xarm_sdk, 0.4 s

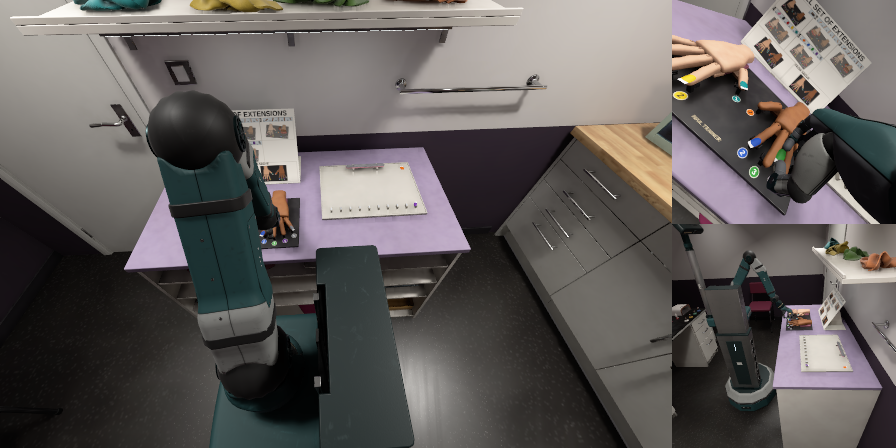R 119 -443 80, 2 1 -100, 7 -100 -1, 9, tips 17 29 107, 18 63 108, 7 44 70. Base. Head -94 52. Camera -65 97 781, -4 -62 -78, -100 7 0
arm.set_servo_cartesian([119.3, -443.0, 80.2, -179.7, -1.2, 3.9])
arm.set_gripper_position(79)
arm.move_thumb(17.3, 29.3, 106.7)
arm.move_index(17.8, 62.6, 107.5)
arm.move_middle(6.7, 43.9, 69.8)
base.move(0.0, 0.0, 0.0)
head.move(-93.8, 51.7)

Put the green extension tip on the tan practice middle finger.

arm.set_servo_cartesian([116.8, -444.2, 56.1, -179.7, -1.3, 4.0])
arm.set_gripper_position(66)
arm.move_thumb(17.2, 30.3, 106.0)
arm.move_index(17.9, 60.6, 106.8)
arm.move_middle(6.6, 43.9, 69.7)
base.move(0.1, 0.0, 0.0)
